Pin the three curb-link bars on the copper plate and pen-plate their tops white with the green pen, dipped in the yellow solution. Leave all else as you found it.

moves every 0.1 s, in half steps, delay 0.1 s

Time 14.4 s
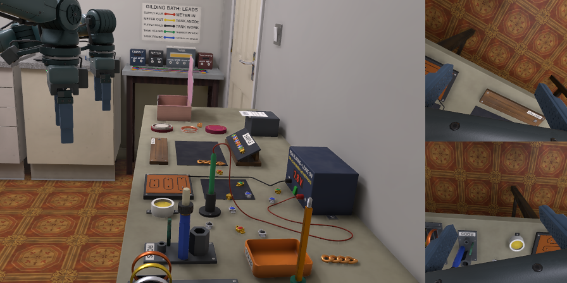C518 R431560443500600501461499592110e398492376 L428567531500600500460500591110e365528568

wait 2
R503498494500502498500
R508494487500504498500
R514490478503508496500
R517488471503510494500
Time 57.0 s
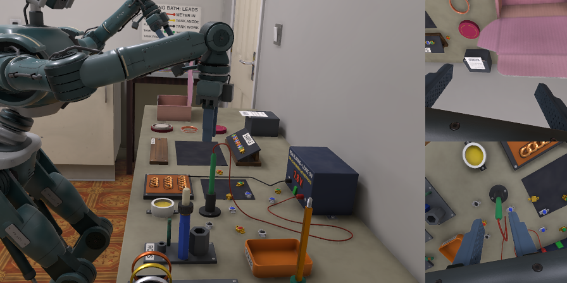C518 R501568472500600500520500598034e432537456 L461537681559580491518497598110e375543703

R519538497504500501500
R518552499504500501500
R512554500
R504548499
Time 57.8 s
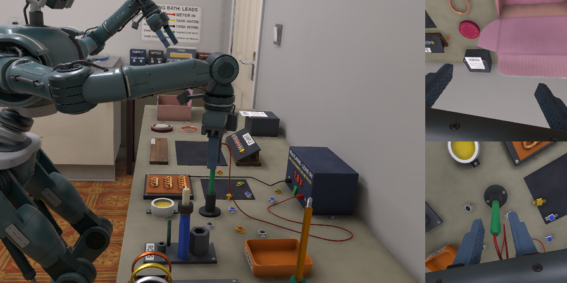C518 R504584472499600502520498598034e433543456 L461537681559580491518497598110e375543703

R500500500500500500466
R500498500
hold
hold
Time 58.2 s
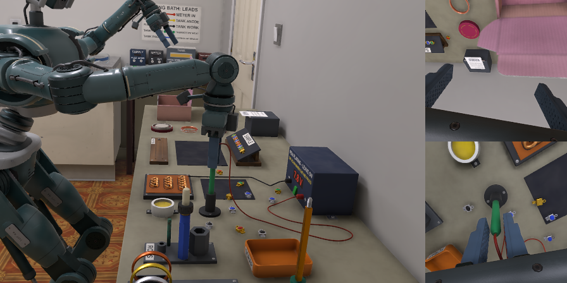C518 R504584472499600502520498598016e432543456 L461537681559580491518497598110e375543703

hold
hold
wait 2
R500478500
R500454502
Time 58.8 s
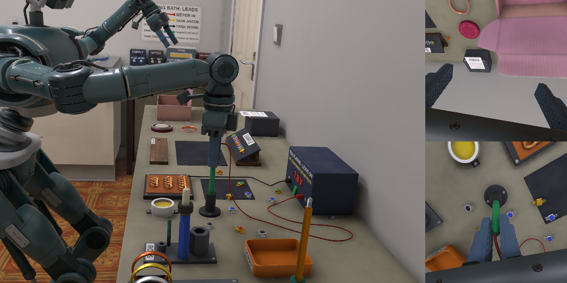C518 R504584472499600502520498598011e432543456 L461537681559580491518497598110e375543703

R493436503498500500500
R482432499496500499500
R452458494
R419494490
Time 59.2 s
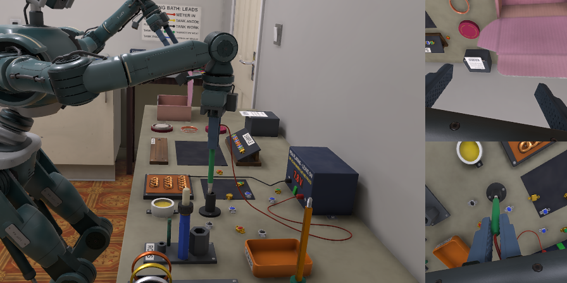C518 R502571472500600501520499598011e432538456 L461537681559580491518497598110e375543703

R403512485
R405518487
R426532491
R450546495
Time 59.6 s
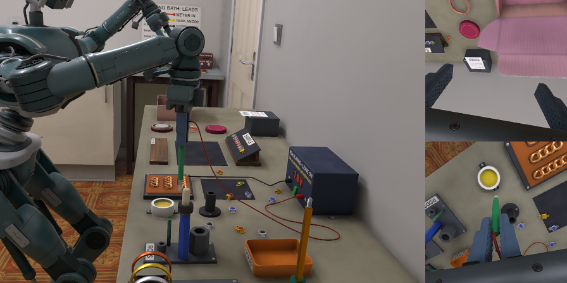C518 R484572469501600500520500598011e417541444 L461537681559580491518497598110e375543703

R476548498
R492540499e483504493
R498522500
R500506500
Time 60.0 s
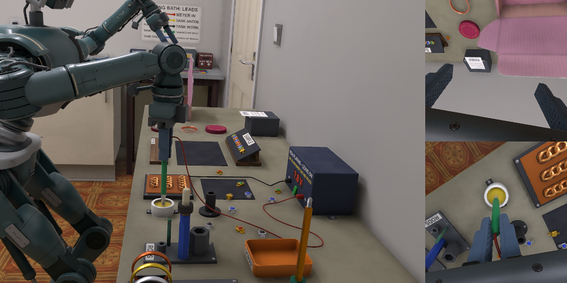C518 R477581468500600500520500598011e410543440 L461537681559580491518497598110e375543703

hold
R500496500
R500476502
R498456510
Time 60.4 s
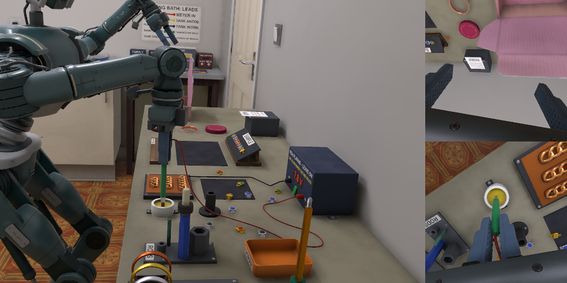C518 R477582468500600500520500598011e410543440 L461537681559580491518497598110e375543703

R486462542
R474482577
R467494594
R467502596502500500500
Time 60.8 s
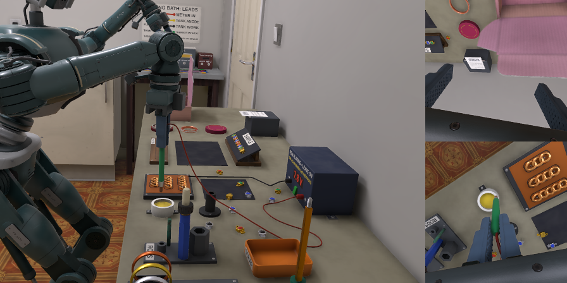C518 R474575477500600500520500598011e412542441 L461537681559580491518497598110e375543703

R469510584
R476518567
R487524538
R496524513e500502500
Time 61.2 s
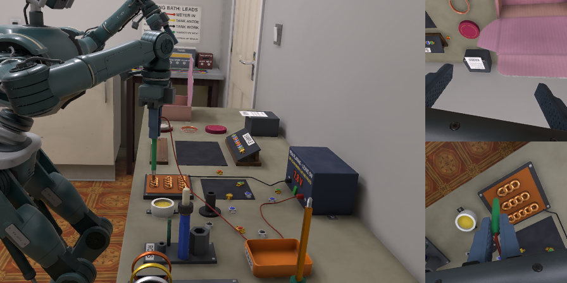C518 R468577496500600500520500598011e417542444 L461537681559580491518497598110e375543703

R500516500e493498495
hold
hold
hold
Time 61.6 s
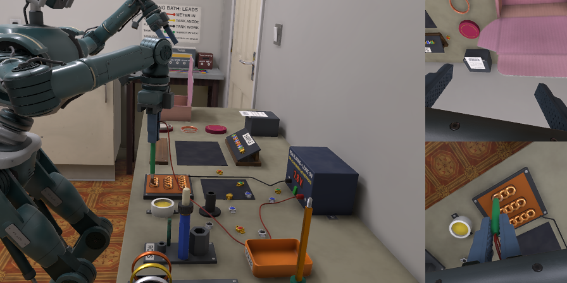C518 R467580497500600501520499598011e417542444 L461537681559580491518497598110e375543703

R499504504
R497504508
R498504510
R499504508
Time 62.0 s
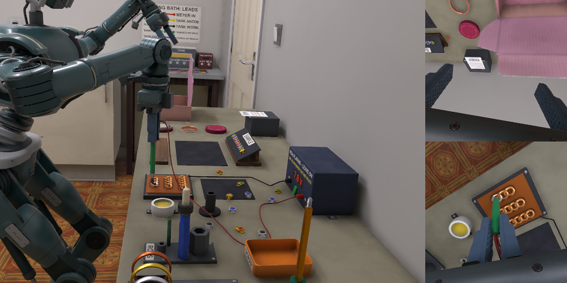C518 R467580498500600500520500598011e418542444 L461537681559580491518497598110e375543703

R499504508
R498504510
R498504510
R498504510
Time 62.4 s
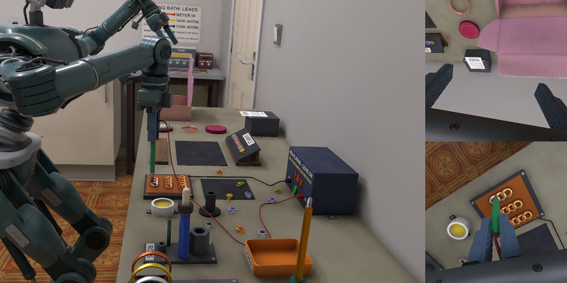C518 R467580500500600500520500598011e419542445 L461537681559580491518497598110e375543703

R501504508
R501504508
R499504508
R498504510
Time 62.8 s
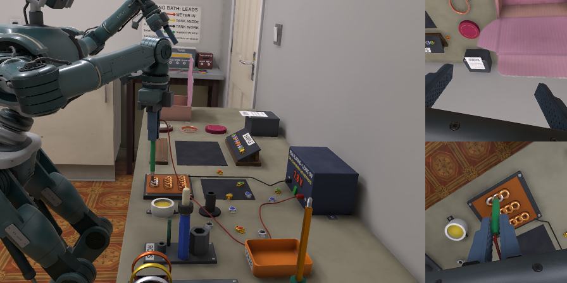C518 R467580501500600500521500598011e420542446 L461537681559580491518497598110e375543703

R498504510
R498504510
R501504508
R501504508
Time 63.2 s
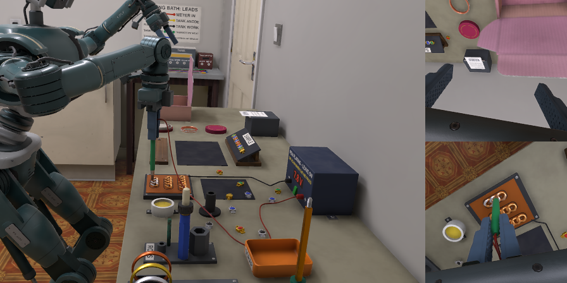C518 R466580503500600500521500598011e421542446 L461537681559580491518497598110e375543703

R499504508
R498504510
R498504510
R500504510
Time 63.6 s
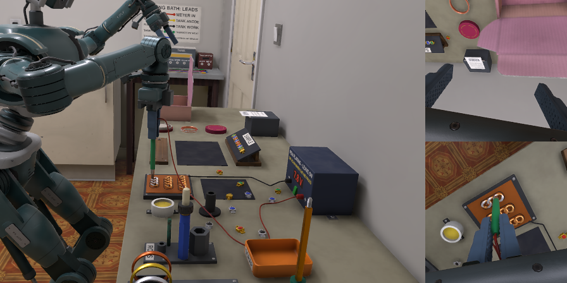C518 R466580505500600500520500598011e422542447 L461537681559580491518497598110e375543703

R501504508
R499502508
R499492506
R504484503
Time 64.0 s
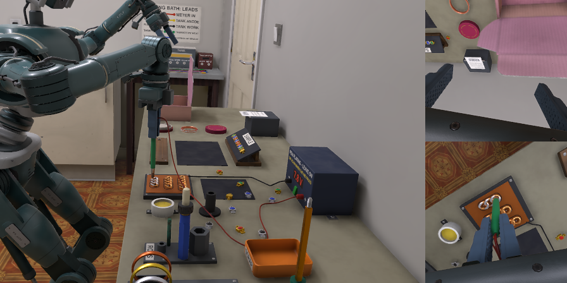C518 R466580507500600500520500598011e423542448 L461537681559580491518497598110e375543703

R518486503
R532496506
R539502507
R538506505
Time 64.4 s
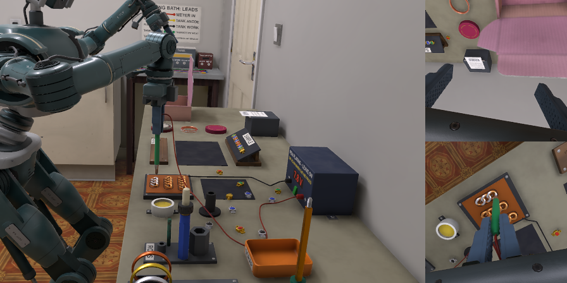C518 R470578508499600500520500598011e426541450 L461537681559580491518497598110e375543703

R524510502
R508514501
R500510502
R500504500
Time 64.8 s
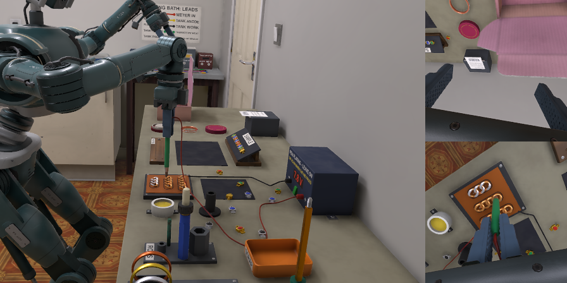C518 R475580508500600500520500598011e429542452 L461537681559580491518497598110e375543703

hold
hold
R499504496
R499504494
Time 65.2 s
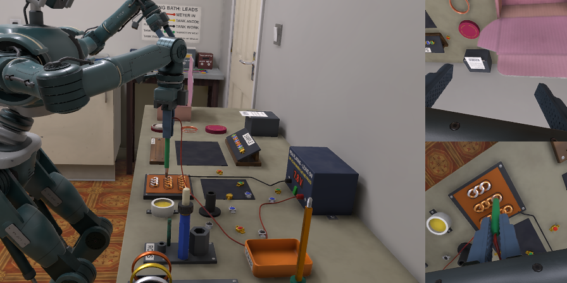C518 R475580508499600500520500598011e429542452 L461537681559580491518497598110e375543703

R499504492
R500504490
R500504490
R500504490
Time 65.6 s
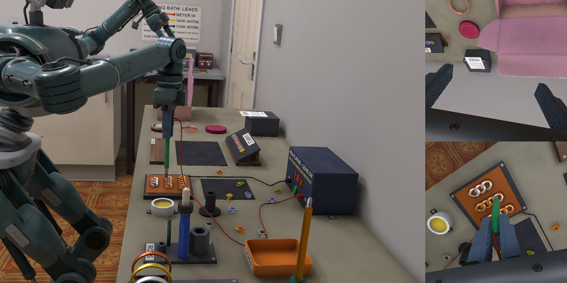C518 R475580507500600501520499598011e428542451 L461537681559580491518497598110e375543703

R502504490498500500500
R502504490
R500504490
R500504488
